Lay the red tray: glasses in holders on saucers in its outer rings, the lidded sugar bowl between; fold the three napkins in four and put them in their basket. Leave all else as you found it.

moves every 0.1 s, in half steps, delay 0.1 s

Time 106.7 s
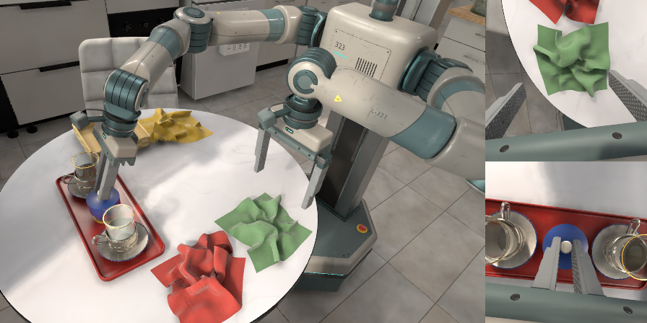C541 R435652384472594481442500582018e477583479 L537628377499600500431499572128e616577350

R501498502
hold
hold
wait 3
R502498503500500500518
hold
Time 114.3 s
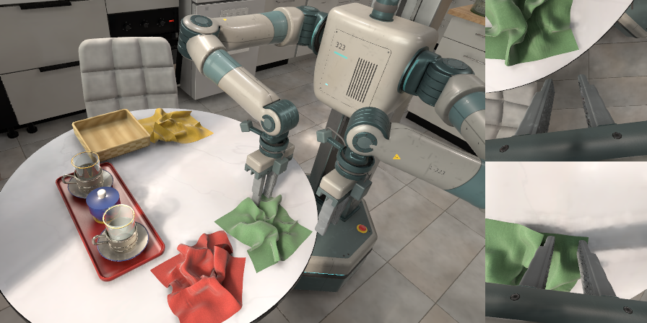C541 R534669406500600500573500568036e483586472 L567649369500600500573500568038e647594344

R499504503
R499506503
R499506503
R501506502
R501506502500500500495
hold
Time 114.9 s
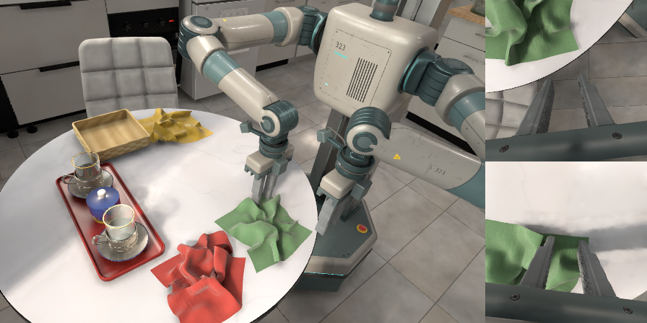C541 R534670406500600500573500568036e483586472 L567649369500600500573500568038e647594344

hold
R499504503
R499504503498500501495
hold
hold
R499504503500500500500
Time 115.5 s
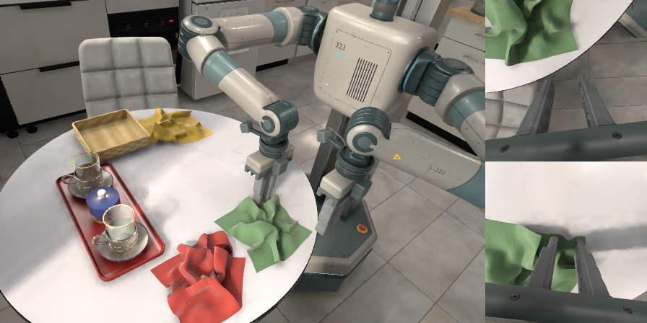C541 R534670406500600500573500569026e482586472 L567649369500600500573500568038e647594344

hold
hold
hold
hold
hold
hold
R499502503
hold
R499504503
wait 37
R499502503500500500494
hold
R499504503
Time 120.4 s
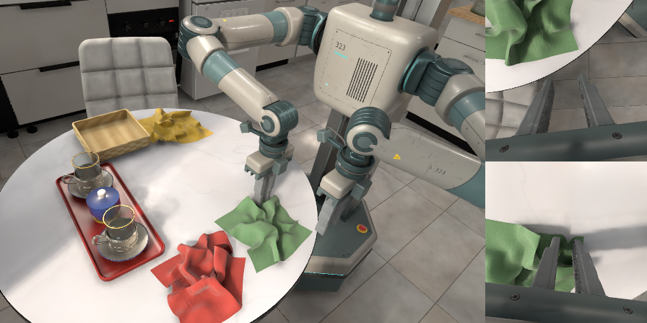C541 R534670406500600500573500569020e482587472 L567649369500600500573500568038e647594344

hold
R499504503500500500495
hold
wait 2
R499504503498500501495
hold
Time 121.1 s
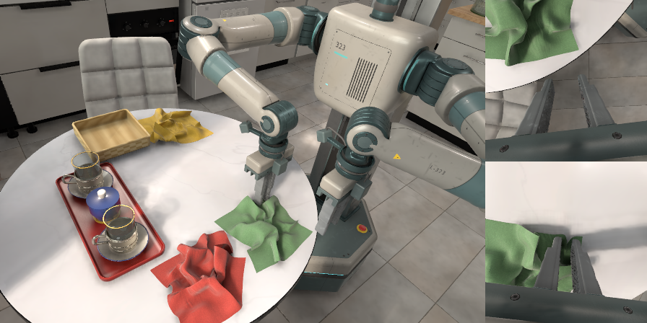C541 R534670406500600500573500569015e482587472 L567649369500600500573500568038e647594344

hold
hold
R499504503501500502497
hold
hold
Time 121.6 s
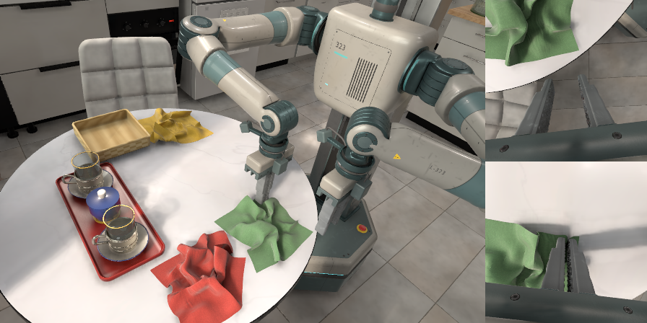C541 R534670406500600500573500569005e482586472 L567649369500600500573500568038e647594344

R499504503500500500500
R499504503500500500495
hold
R499502503
hold
R499504503
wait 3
R498498504 L495504507
R497492506 L491512512
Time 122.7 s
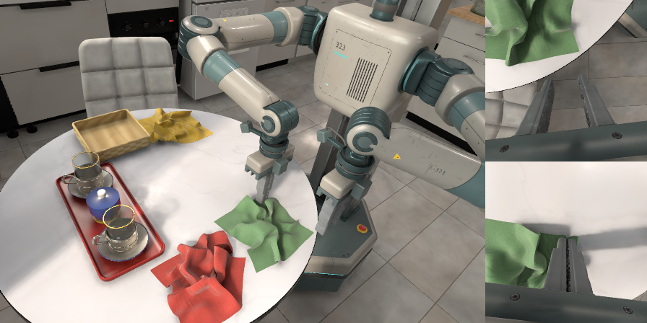C541 R534670406500600500573500569002e483586472 L567649369500600500573500568038e647594344

R493484511 L485524518499500498500
R492474514 L482532524e473510501
R488468519499500498500 L477540529
R482468522 L474546531
R479472523 L476548530
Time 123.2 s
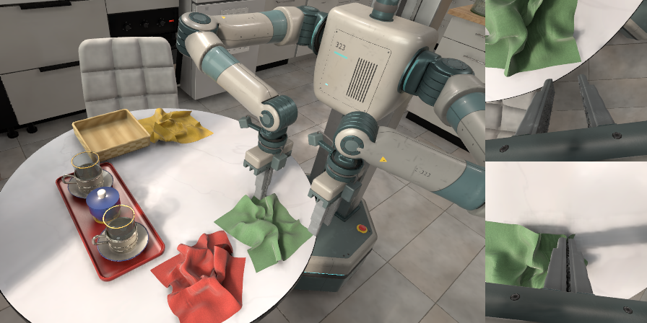C541 R532667408499600500573501569002e481584474 L563654372500600500573500569038e643595344

R479476523 L476546527
R482482522 L482536522
R488486519 L487528517
L493516511
hold
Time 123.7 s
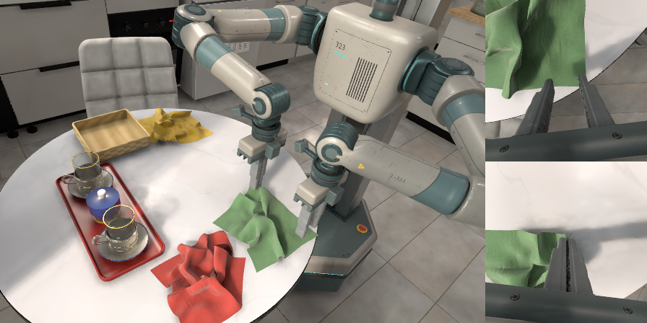C541 R528663412500600500573500568002e478582479 L559663377500600500573500568038e637600345

hold
R499498503
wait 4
R499500503
hold
hold
L502502503
L504506502
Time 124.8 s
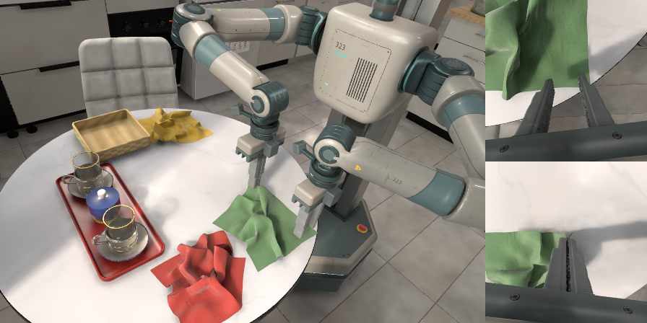C541 R527662412500600500573500569002e477581480 L558664378500600500573500568038e636601345

L505512502
L505514502500498500500
L508516502
L509518504
L508516502
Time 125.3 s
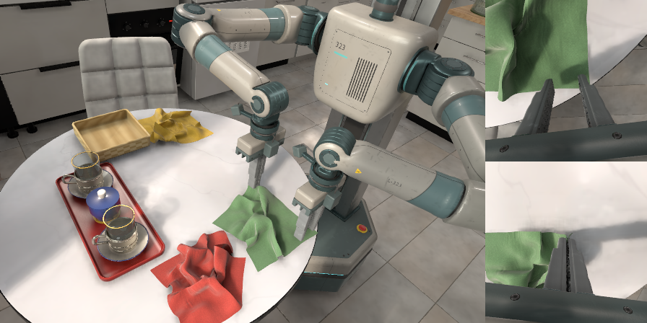C541 R527662412500600500573500569002e477582480 L559667377500600500572500569038e637602345

L505512502
hold
hold
hold
hold
L502500503
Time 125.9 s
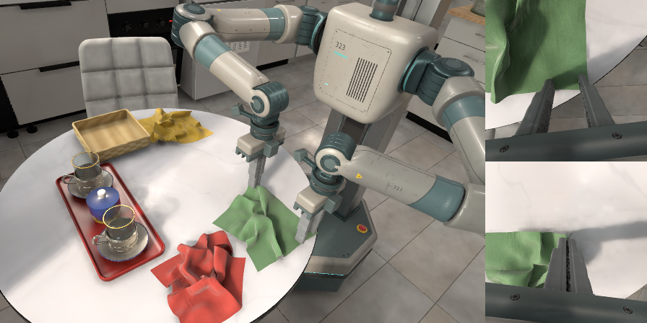C541 R527662412500600500573500569002e477582480 L560670377500600500572500569038e639604345

L502502503
L501504502
L499504503
L499506503500500500491
hold
hold
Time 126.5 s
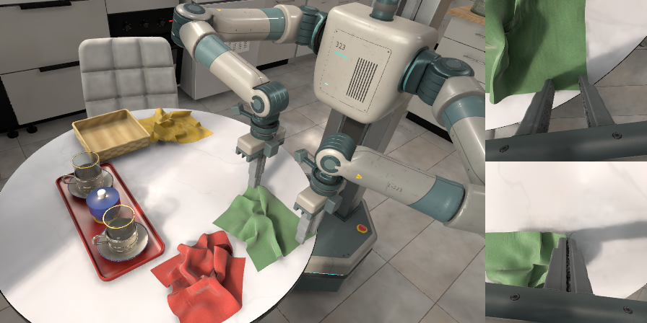C541 R528662412500600500573500569002e477581480 L561670377500600500572500569032e639604345

L501504502
L501504502500500500493
hold
hold
hold
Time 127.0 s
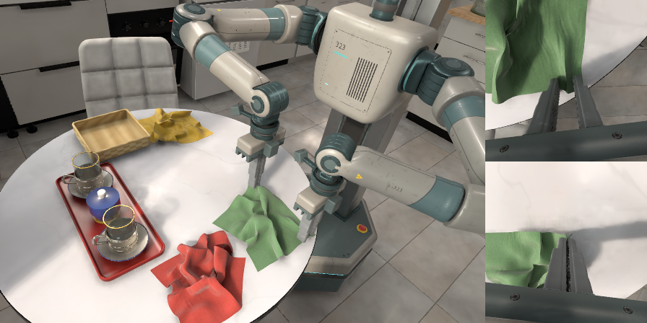C541 R527662412500600500573500569002e477582480 L560670377500600500572500569022e639604345

L501502502500500500493
hold
L501504502
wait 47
L501504502500500500494
hold
L501504502500500500494
hold
hold
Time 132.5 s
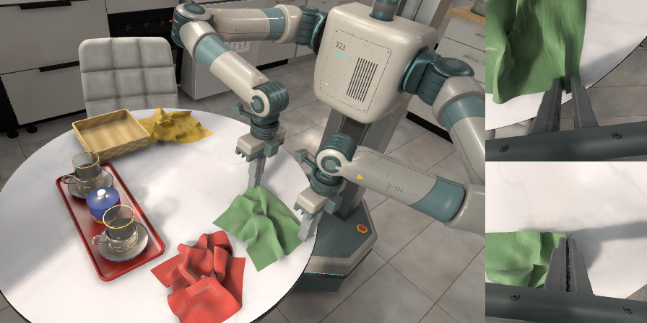C541 R527662412500600500573500569002e477582480 L560670377500600500572500569015e639604345

hold
L502504503499500498497
hold
L499504503500500500506
hold
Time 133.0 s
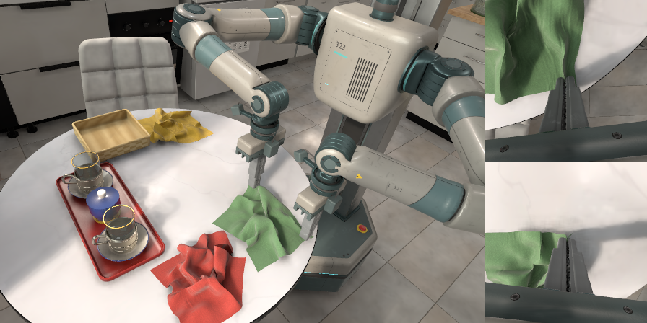C541 R527662412500600500573500569002e477582480 L561670377500600500572500569002e639604345

hold
L501502502500500500497
hold
L501504502
L501504502500500500507
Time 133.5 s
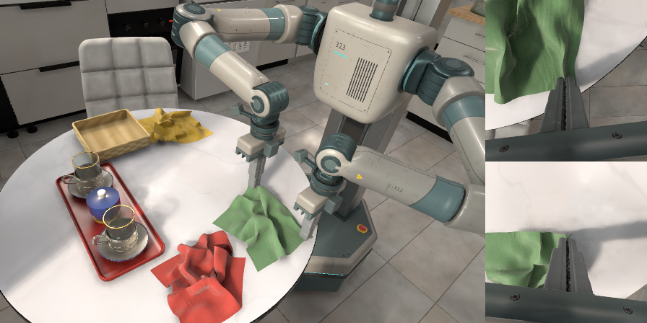C541 R527662412500600500573500569002e477582480 L560670377500600500572500569002e639604345

hold
hold
L502504503499500498497
hold
L499504503500500500506
